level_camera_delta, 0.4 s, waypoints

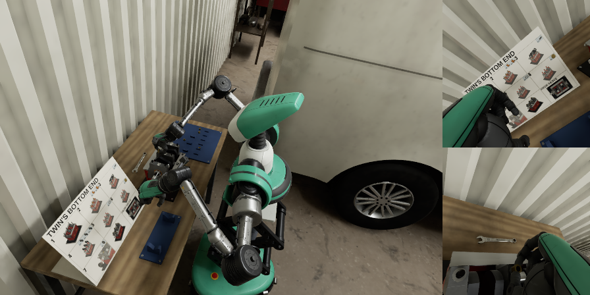R -182 935 1044, 0 100 -1, -71 1 71, 1, tips 18 35 106, 19 57 107, 7 44 63, -10 42 56, -22 41 51. L -140 830 645, 0 100 -1, 97 0 -24, 22, tips 15 -21 124, 15 -73 125, 6 -43 74, -10 -40 66, -21 -39 60. Base. Camera 1112, 9 63 77, 99 -14 0

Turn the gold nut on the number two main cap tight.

R501499498501608499499t502515492i503486491m500500500r500500500l501500500 L499500500t500500500i500500500m500500499r500500500l500500500
